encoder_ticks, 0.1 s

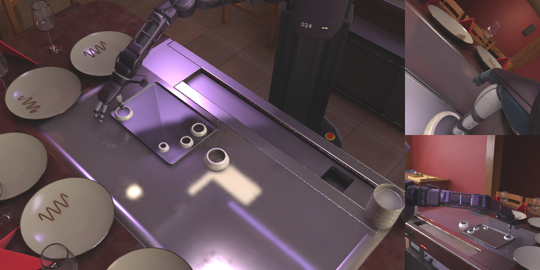R joints 79 71 -112 50 97 -17 15, 507 -625 44, 14 -9 -99, 86 -49 16, 81, tips 13 -11 103, 20 89 104, 5 90 105, -8 33 56, -17 33 50. Torso joints 600. Base. Camera 1486 -41 1233, -62 -16 -77, -25 97 0
2946,2859,769,2618,3153,1857,2218,81,13,-11,103,20,89,104,5,90,105,-8,33,56,-17,33,50,600,0,0,2048

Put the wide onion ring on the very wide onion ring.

2935,2854,770,2613,3159,1865,2217,81,13,-12,103,20,89,104,5,90,105,-8,33,56,-17,33,50,600,0,0,2048
